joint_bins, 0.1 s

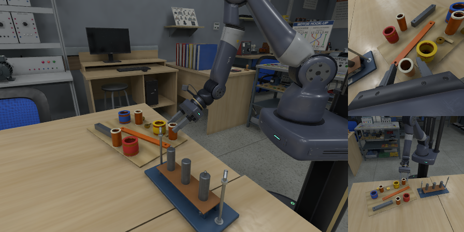R joints 17 52 115 139 41 10, 529 -40 830, 75 22 -63, 29 -96 0, 56. Torso joints 504. Base. Camera 540 636 1160, -2 -92 -39, -100 2 1

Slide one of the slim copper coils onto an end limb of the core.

128 128 128 128 128 128 69 128 128 128 128
